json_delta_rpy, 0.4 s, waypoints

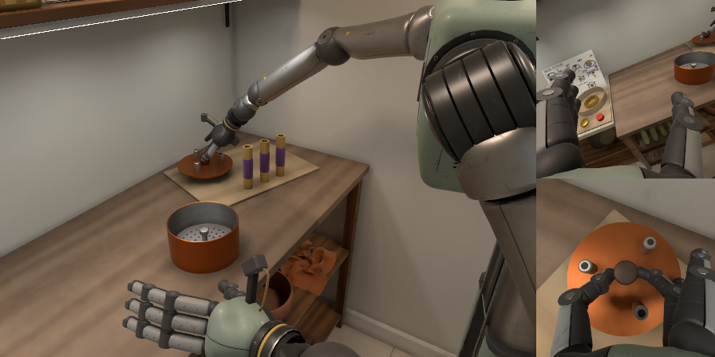R 788 -441 80, 61 5 -79, 20 -98 9, 26, tips 0 -22 144, 23 89 140, 0 21 146, -23 77 145. L 392 377 307, 91 -38 -16, -41 -82 -39, 126, tips 0 76 145, 23 -74 147, 0 -74 147, -23 -74 147. Base. Camera 151 740 722, 29 -83 -48, -94 -33 1

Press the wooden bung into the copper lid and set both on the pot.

{"right": {"position": {"x": -2.4, "y": 10.3, "z": 15.8}, "rotation": {"roll": 0.0, "pitch": 0.0, "yaw": 0.2}, "grip": 0.08, "thumb": {"thumb_x": 0.0, "thumb_y": 30.1, "thumb_z": -14.5}, "index": {"index_x": 0.0, "index_y": 0.8, "index_z": -0.4}, "middle": {"middle_x": 0.0, "middle_y": -43.8, "middle_z": -26.0}, "ring": {"ring_x": 0.0, "ring_y": 0.1, "ring_z": -0.1}}, "left": {"position": {"x": -0.3, "y": 0.2, "z": -0.2}}, "base": {"forward": 0.1, "left": 0.0, "turn_left": 0.0}}
